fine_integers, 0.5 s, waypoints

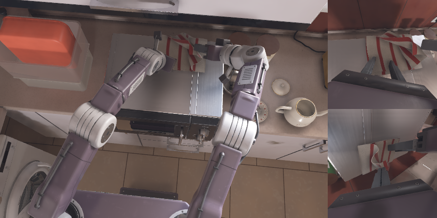R 700 -179 1263, 50 59 -63, -33 81 48, 2. L 677 -66 1201, 52 -19 -83, -34 -94 0, 47. Camera 158 -109 2122, 32 4 -95, 10 -99 0
69995,-17908,126333,-2236,23794,7831,192,67737,-6581,120119,28655,-5060,8738,4706

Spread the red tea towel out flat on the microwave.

69993,-17857,126395,-2243,23789,7836,0,67766,-6515,119899,28660,-5054,8726,3705
